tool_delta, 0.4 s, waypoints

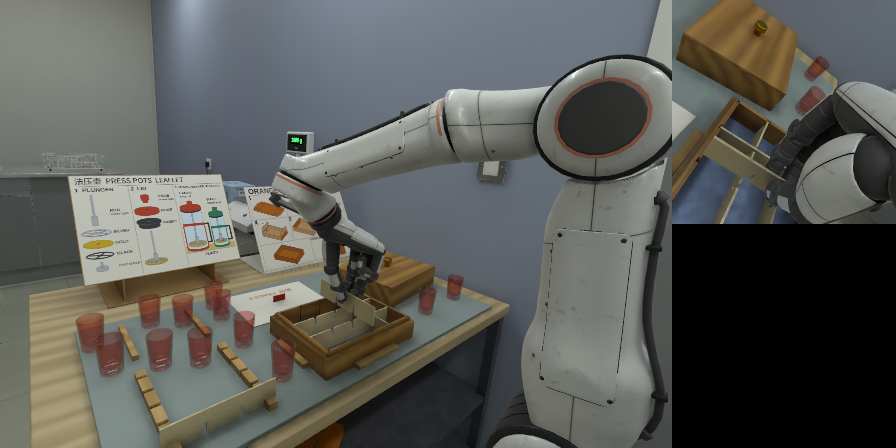R 41 317 702, 3 100 2, 77 -4 64, 0, tips 22 57 176, 34 76 177, 9 76 177, -14 60 80, -31 60 72. Base. Camera 1278, 1 23 97, 100 -6 0

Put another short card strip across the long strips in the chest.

R500499504500500499500t502516494i498492497m499492496r500500500l501499500 B500499500
